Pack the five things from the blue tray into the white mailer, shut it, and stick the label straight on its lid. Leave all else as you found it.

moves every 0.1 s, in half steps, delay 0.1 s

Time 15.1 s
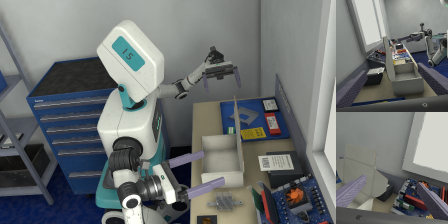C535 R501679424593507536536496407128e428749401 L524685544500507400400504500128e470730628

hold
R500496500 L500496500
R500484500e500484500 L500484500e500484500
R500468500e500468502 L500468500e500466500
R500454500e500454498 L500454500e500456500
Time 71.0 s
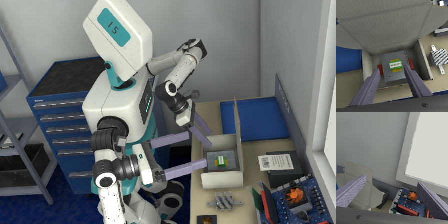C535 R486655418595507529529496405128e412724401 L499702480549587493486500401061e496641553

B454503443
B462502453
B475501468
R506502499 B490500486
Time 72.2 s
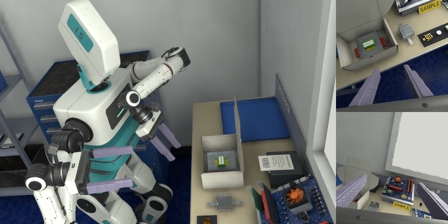C535 R444655410599507511511495401128e368724407 L468701468547587484467500406061e480641540

R566532517482478514460 L553498562506528499500
R570536518480476516500 L560496573508532497500
R572538520480476518460 L564494579508536497500
R574538520480476518460 L566496580508536499500
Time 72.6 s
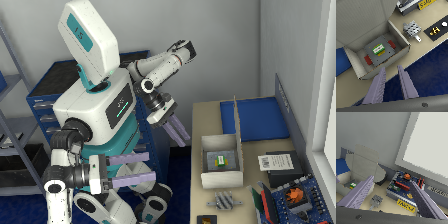C535 R461663414593523527532483407088e368716400 L482700484544587477444506418031e489643566

R574538518480476518460 L565496582508536499500
R575538516480476518460 L565496582508536497500
R573538516480476516469e535434460 L563496583508536497500
R571538516478474516500e552440467 L563496583508536497500
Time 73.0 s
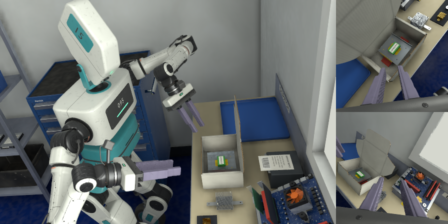C535 R477671419583540539551475418030e373702390 L496699502538588470424511436031e488650595

R571538514478476516500e573450480 L566496580510536497500
R573538514480476516500e591464494 L570496576510536497500
R573538516480476518500e606474506 L575496567508536497500
R573538516478476518500 L580496559508536497500
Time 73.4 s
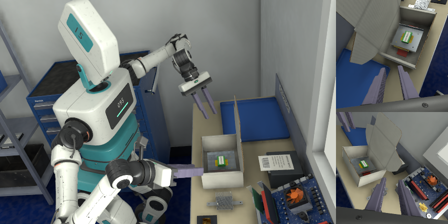C535 R491679421570555546567472432030e386695388 L509698517532589467411516457031e482655611

R573536514478474516500 L587494548509536495500
R573536514480474516500 L589496536509536495500
R573538514480476518500 L572498524506528497500e507498489
R573538514478476518500 L551498516504520498500
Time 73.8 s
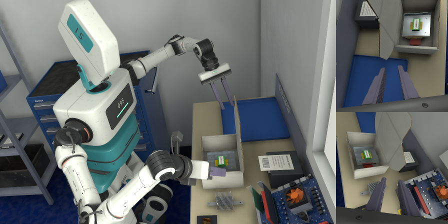C535 R508689425550572548584473453030e416686395 L529698527524590465403519484031e480658615

R571536514478476516500 L527496509
R569534514480478514500 L508500503502504498500
R557528510483482512500 L500500500
R542520507487486509500
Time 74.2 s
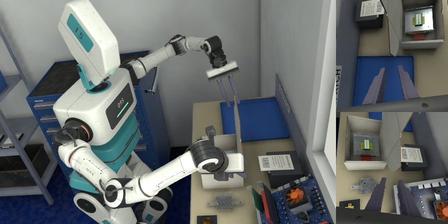C535 R521695428534583545593478471030e431676404 L532697528522591465403520490031e481658614

R522510502
hold
R502500500498502500500
hold
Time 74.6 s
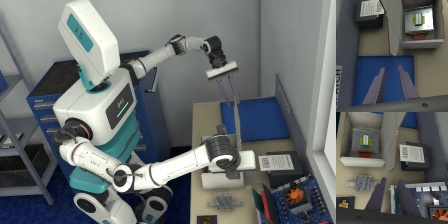C535 R525697428529585543595479476030e438670412 L532697528523591465403520490031e481658614

R500498502500500500500
R500502502 L500502496
R500510514 L498510480
R503520528 L498520464
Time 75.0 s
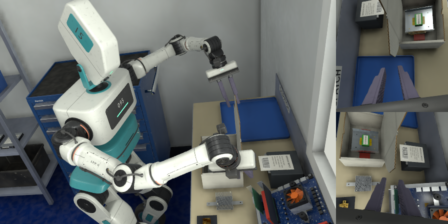C535 R525698429529586542595479476030e438670412 L532697528523591465403520490031e481658614

R504526539 L497526455500498500500
R504526541 L495528455
R496522536 L490522461
R487518529 L485516472
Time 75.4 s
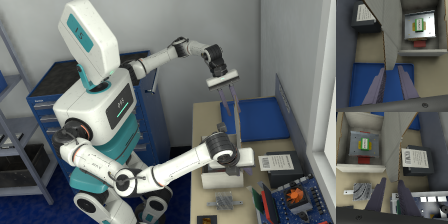C535 R526703438529586542595479476030e437676412 L531703517523591465403520489031e485659607

R478510516 L475510485
R473502507 L470504497
R480500502 L480500502
hold
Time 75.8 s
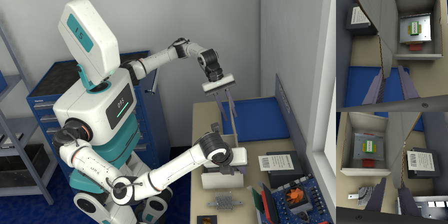C535 R521705440530586542595479476030e434680409 L526705516523591465403521489031e484659608

hold
R500500500500498500470 L500500500500500500470
hold
hold
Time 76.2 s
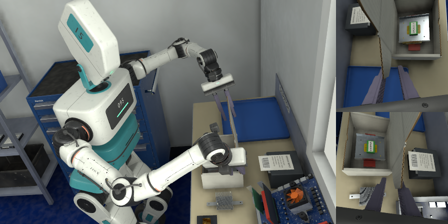C535 R521705440529586543595479476030e434681409 L526705516523591465403521489031e484659608

hold
hold
hold
R500498500500504500500 L500500500500498500500
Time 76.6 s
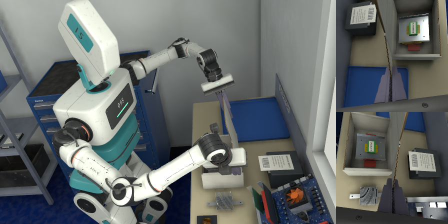C535 R521705440529586543595480477002e434680409 L526705516523591465403521489003e484659608

R498498502502514504500 L496500500498486504500
R493498505503526506500e490516495 L492500497497474508500
R491498505505532509500 L490498495497468510500
R491500507505534509500 L491498493497466512500
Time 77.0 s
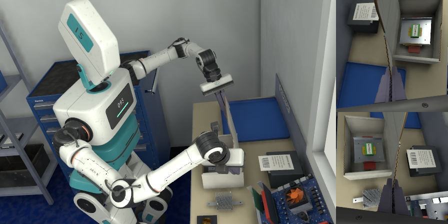C535 R520705440531586541592484464002e433682408 L525705515524591466404516476002e484659608

R491498507503534510500 L491500493497466512500
R493498509503534510500 L491498493497466510500
R493498509503534508500 L491498491499466510500e506484483
R491498509503534508500 L491498489499466510500
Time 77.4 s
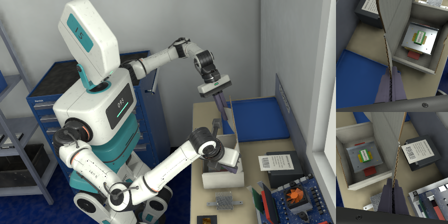C535 R518705442535587535579494438002e431685407 L522705514524592470414506450002e486657605

R493496511501534508500 L491496489499464510500
R493496513501534508500 L491498489499464508500
R493498513502534504500 L491498487499466506500
R493500513502534502500 L489498487502466504500
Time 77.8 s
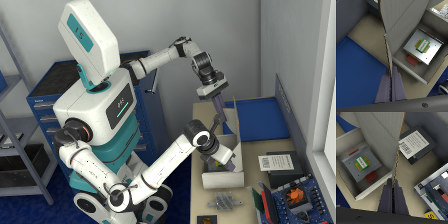C535 R516704445538589527560499420002e431685407 L520704511526593475430501429002e487655600

R492498515500534502500 L489498487502464502500
R492498515500534502500e507510511 L489498487500464502500
R494498515500534502500 L491498487500466502500
R494500515500534502500 L492500485500466502500
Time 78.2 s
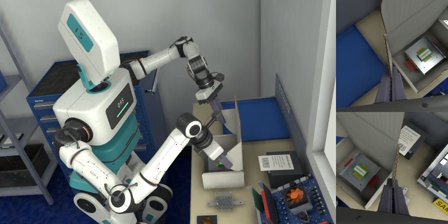C535 R514704448542589517537500407002e431687408 L518704508530594483451500413002e489652593

R494500515500536500500 L494500483500464500500
R496500518500536500500e509492507 L494500483500464500500
R496498518500534500500e510480503 L494500485500466500500
R498498518500534500500e512474503 L496500485500466500500
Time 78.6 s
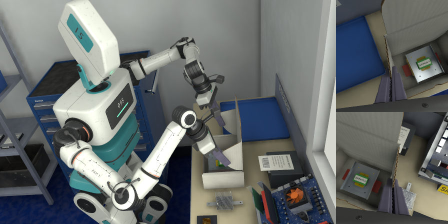C535 R514704451545589506514500401002e433687410 L517704505533594491473500404002e490651587

R496502516500534496500e506482501 L494502485500466496500
R494506513499530488500e500498500 L492506485499470488500
R489512509498518478500e481520486 L489512493498480478500
R485516504497508472500 L486518498497492470500
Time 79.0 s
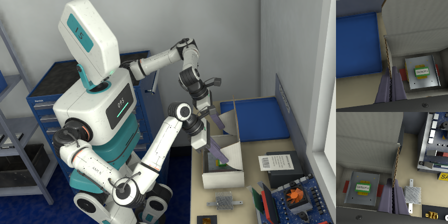C535 R512705455554584495490500401002e433685409 L515705502543590498497500400002e491649578

R486520500498502468500 L486520500498498468500e499494492
R486520498496498467500 L488520503500500466500
R488522499496496467500 L487522505500502466500
R490522497495496469500 L489524505502504468500
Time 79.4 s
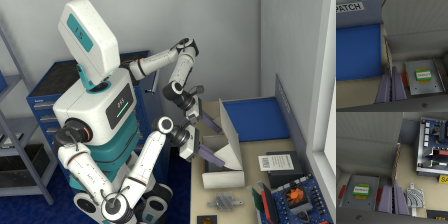C535 R510710455575566494491501400002e421695402 L513710502566575496496499400002e491648576

R490522497495496471500 L492522503501504470500
R492518497497498475500 L492518503501502474500
R494510499498498486500 L494510501502500484500
L498504502500500496500
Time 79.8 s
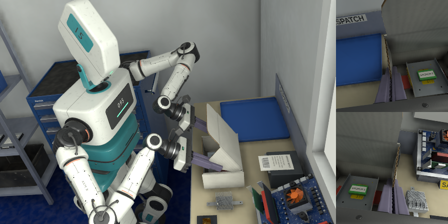C535 R508713454586551495494500400002e410701398 L511713503579561495493500400002e491651570

hold
hold
L500500500500498500516
hold
hold
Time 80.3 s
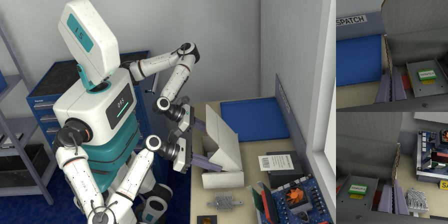C535 R508713454586551494494500400002e410701398 L511713503578562495493500400002e491651571

hold
L494500499500500502500
L472496503501500512500
L447490504503502525500
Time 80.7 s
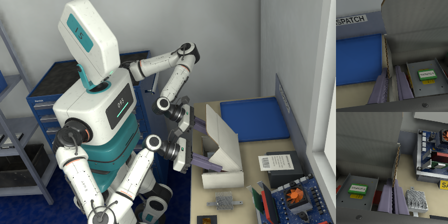C535 R508713454585552494494500400002e411701398 L511713503578562495494500400018e491651570

L437478505505506527500
L441466508506514523500e492470521
L453452509508524515500
L465442508510532505500
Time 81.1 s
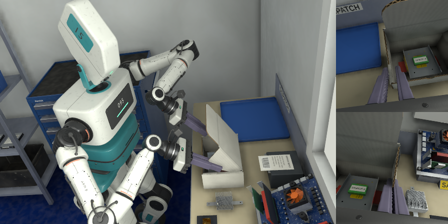C535 R508713454585552494494500400002e411701398 L497708504565576492486502401018e490645576

L469438509510536501500
L471436509510536499534
L477436506508536499500
L484438502508536501500
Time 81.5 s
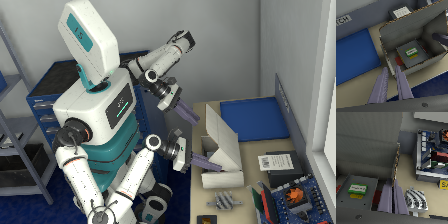C535 R508713454585552494494500400002e411701398 L490694506561577481460509409018e487639585

L494440499510534501500
L505440494510534499500
L515442492510536499500
L524442487510536499500
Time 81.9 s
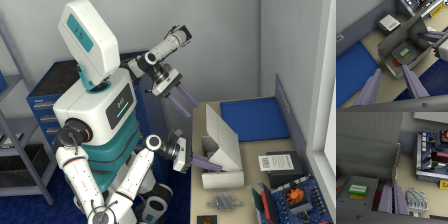C535 R508713454585552494494500400002e411701398 L490680505554579471437515424052e484637594

L534444482508536499500
L543446479508536499500
L549450477510536499500
L549456471510538499500e503498488
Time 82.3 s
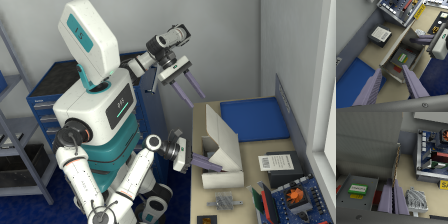C535 R508713454585552494493500400002e411701398 L496670502546581464421519442052e484638596

L548466467508538499500
L544476465508536499500
L539490460508536499500
L533504453508536497500
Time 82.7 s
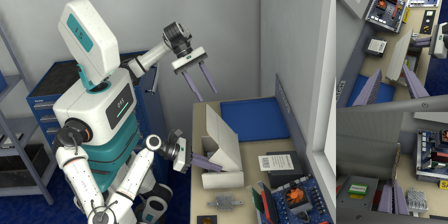C535 R508713454585552494493500400002e411701399 L508662494533584458407522470052e486638589

L528520449508536497500
L524532446508534497500
L519534452506530499500
L514528463506524499500
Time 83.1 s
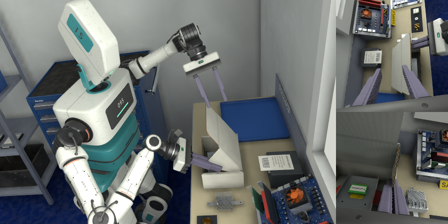C535 R508713454585552494493500400002e411701399 L514666483523587456403524497052e489641578

L506516481504514498500
hold
L500500500
hold
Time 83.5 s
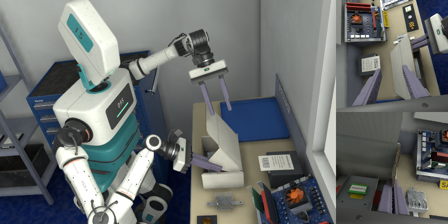C535 R508713454585552494493500400002e411701398 L515669479519588457403524507052e489642575

hold
hold
L484512502500500502500
L467526504500500504500
L463536504499500508500
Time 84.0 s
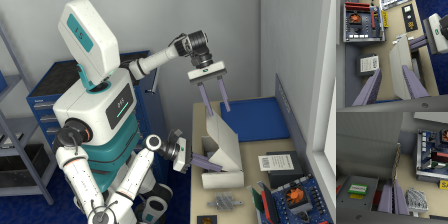C535 R508713454585552494493500400002e411701398 L513671480518588457403523506052e489643576

L468542502500500514500
L475552503502500516500
L484558502502500516500
L496560502502500516500
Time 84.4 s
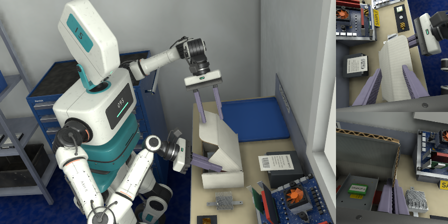C535 R508713454586551494493500400002e410701398 L506681480508590456401512506053e491649579

L506558501502500516500
L514550500502500514500
L518540500503500510500
L514524500
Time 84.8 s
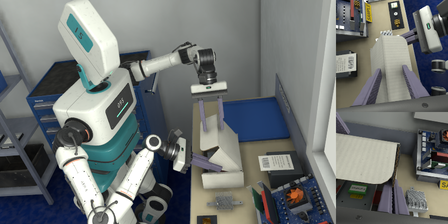C535 R508713454585552494493500400002e411701398 L507690480498590457400501507053e492654578

L508512501502498500500
hold
hold
R500500500500500500516
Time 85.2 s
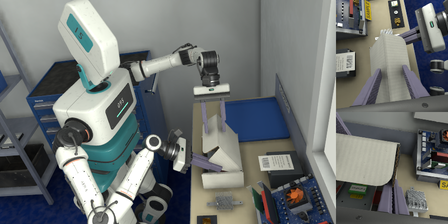C535 R508713454585552494493500400002e411701399 L508692480497590457400500506053e492656578

hold
hold
hold
hold
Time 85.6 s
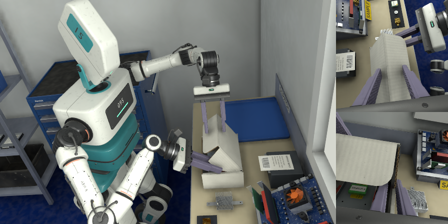C535 R508713454585552494494500400018e411701398 L508692480497590457400500506053e492656578

hold
R496500500500500502500
R474498501501500512500
R449494502501500524500 L504504500
R441492491503500528500
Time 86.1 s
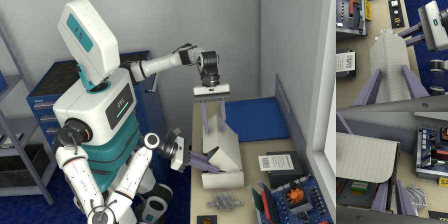C535 R504713454582557495494500400018e411700398 L508692480497590457400500506053e492656578

R445492474501500528500
R457488453502500522500
R469480438500498516500 L504508500500500498500
R466464428500496518500 L502524500500500486500
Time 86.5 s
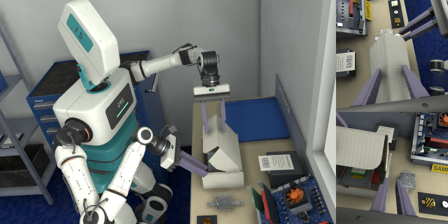C535 R492709445570572496494500400018e406692392 L508692480498590457400500506053e492656578

R458448425501494524500 L498542502499500474500
R454440426501492526500 L490546503500500466500
R455442431501492526540 L486542502500500464500
R462454441500494520540 L486540502498500464500
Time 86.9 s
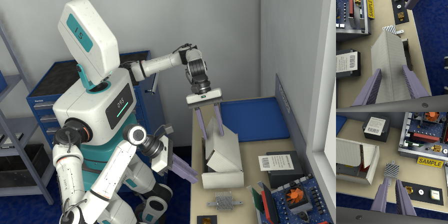C535 R484699431558582499499500400018e399683387 L505699480515589456402520506053e492657582

R473466457500496514540 L486540502498500464500e497496510
R487482476499498508540 L488540503500500464500e500500502
R497496494500500504534 L488538501499500470505e502508496
L488534501499500490500e502512496
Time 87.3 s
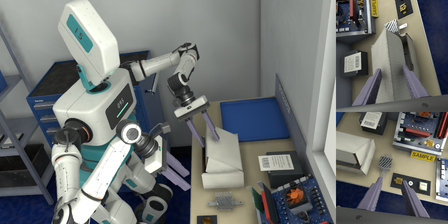C535 R479692423550586501502500400059e397677385 L501707480541579454412548505053e492658584

L486530500503500510500
L488524501503500527500
L490518501504500535500
L494514501504500537500
